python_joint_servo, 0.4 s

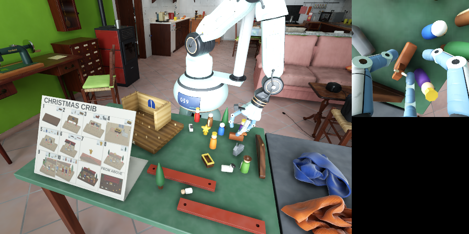R joints -70 44 120 -35 34 -92, 162 312 51, 15 -32 -94, -96 -28 -6, 50, tips 0 -33 147, 28 16 147, -28 16 147. Torso joints 311. Base. Camera 899 433 559, -71 -45 -54, -54 84 0
arm.servo_j([-1.220, 0.772, 2.098, -0.614, 0.597, -1.612])
arm.gripper.move(0.050)
arm.move_thumb(0.000, -0.033, 0.147)
arm.move_index(0.028, 0.016, 0.147)
arm.move_middle(-0.028, 0.016, 0.147)
torso.move(0.311)
base.move(0.000, 0.000, 0.000)

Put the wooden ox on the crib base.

arm.servo_j([-1.216, 0.835, 2.079, -0.662, 0.558, -1.562])
arm.move_index(0.029, 0.017, 0.147)
arm.move_middle(-0.029, 0.017, 0.146)
